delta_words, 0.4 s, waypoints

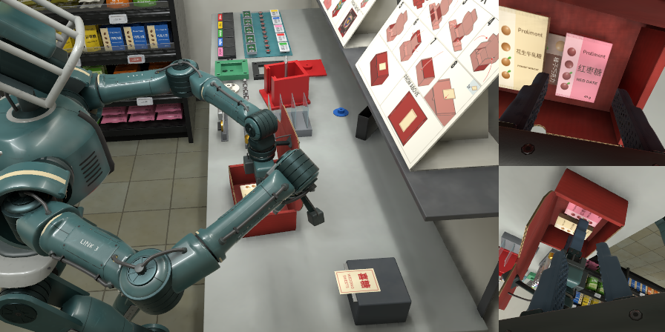R 42 673 743, -10 80 59, -68 38 -62, 30. L 6 801 898, 0 100 0, 16 1 -99, 65. Base. Camera 889, -2 62 78, 100 4 0

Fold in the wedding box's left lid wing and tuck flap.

R right 43 up 49 away 45 tipaway 18 cw 21 tipleft 28 L left 18 up 68 away 57 tipnear 5 cw 17 tipright 4 close 7 B500500500
